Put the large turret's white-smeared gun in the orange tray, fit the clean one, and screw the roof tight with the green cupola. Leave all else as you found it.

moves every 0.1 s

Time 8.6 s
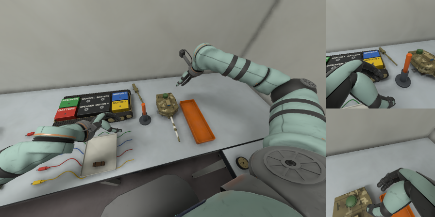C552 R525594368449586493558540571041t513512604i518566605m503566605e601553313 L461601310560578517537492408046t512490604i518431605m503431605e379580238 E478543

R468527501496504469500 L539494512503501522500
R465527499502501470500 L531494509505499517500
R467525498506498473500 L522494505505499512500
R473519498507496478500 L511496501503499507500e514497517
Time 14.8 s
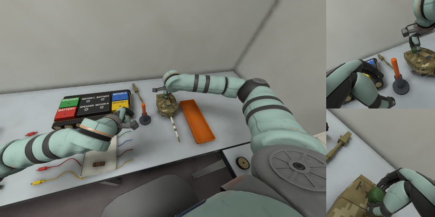C552 R509615369499600500508501600039t513513605i517565605m503565605e582562324 L473599315539589523539507408046t512490604i518431605m503431605e395579261 E478543

R500498499500553499500t500503500i500497500m500498500
R499498499500538499500t500506500i500495500m500495500
R499498498501521498500i500495500m500495500
R501498498500513499500t500505500i500494500m500495500
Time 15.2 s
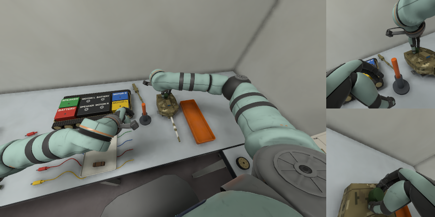C552 R509615369500600501554499584030t513518605i517560605m503560605e569562328 L473599314540589523539507408046t512490604i518431605m503431605e395579261 E478543

R501498499500512500500t500499500i500494500m500495500
R500498499500512500500i500494500m500495500
R500498499500511499500i500500499m500495500
R500499498500511499500t500504499i500497499m500499499e489492503
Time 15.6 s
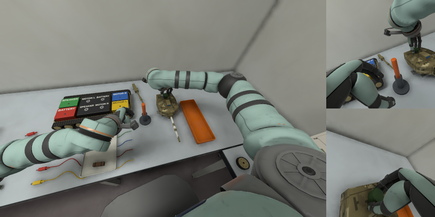C552 R509615369500600501567499575028t512516605i518557606m503556606e564561329 L473599314539589523539507408046t512490604i518431605m503431605e395579261 E478543

R497500496499511500500t501510498i500493498m500498499e484479505
R495500494498510500500t501512497i500491498m500497498e474450506
R499500496499514500500t501510498i499490497m500495498e457426502
R502500498500522500500t501508499i499486497m501492498e442429493
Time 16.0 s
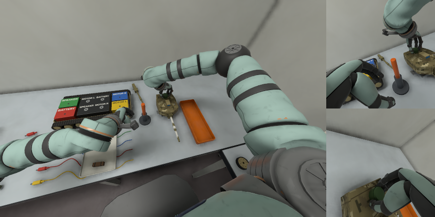C552 R508615368500600500579500561025t513521604i519559605m503558605e552540331 L473599314539589523539507408046t512490604i518431605m503431605e394579261 E478543

R502498499500526500500t501509499i498486497e442452487
R501497499500521500500t501512497e457478489 L499498499
R500498499500513500500m500495498e472492492
R500498498500502500500t501514497
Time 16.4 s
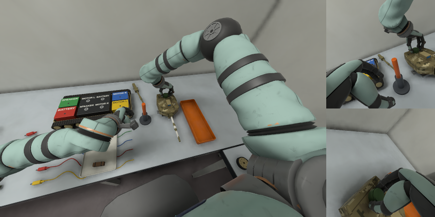C552 R509615368500600500594500534025t512519604i518556605m503556605e535525325 L473599314540589523539507408046t512490604i518431605m503431605e395579261 E478543

R500498498500491500500
R500498498500480500500
R500498499500469500500
R500498499500458500500
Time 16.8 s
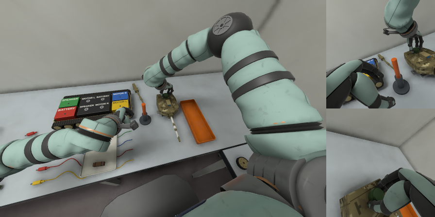C552 R509615369501600500575500566025t513519604i518556606m503556605e539522326 L473599314540589523539507408046t512490604i518431605m503431605e395579261 E478543

R500498499500450500500
R500498499500446501500
R500498498500445501500e548503500
R500498498500445500500
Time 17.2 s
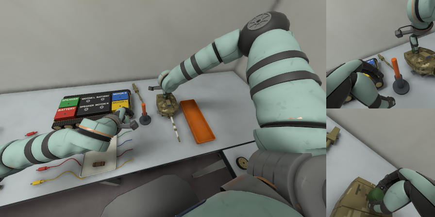C552 R509615369500600500504500600025t513519604i518557606m503556605e558521326 L473599314540589523539507408046t512490604i518431605m503431605e395579261 E478543

R500498498500446500500
R500498498500446501500e529501494
R500499498499448501500
R500498499500462500500
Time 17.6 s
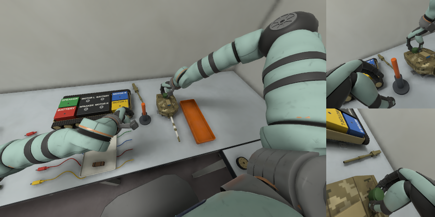C552 R509615368500600500432500574025t513519604i518557606m503556605e570520324 L473599314539589523539507408046t512490604i518431605m503431605e395579261 E478543

R500498499501478501500
R499497500501486501500
R500497500500487500500e483494501
R500498499500487500500
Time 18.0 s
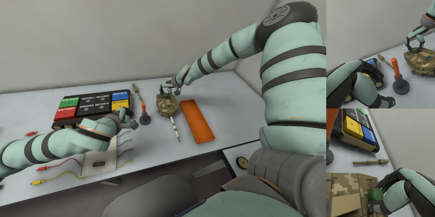C552 R508615369499600501419499558025t514518605i518556606m503555605e565516323 L473599314539589523539507408046t512490604i518431605m503431605e395579261 E478543

R501499498499486499500t499515496m500498499
R501498498500486499500
R501498499500484500500e500508503
R499498499500469501500e506519506
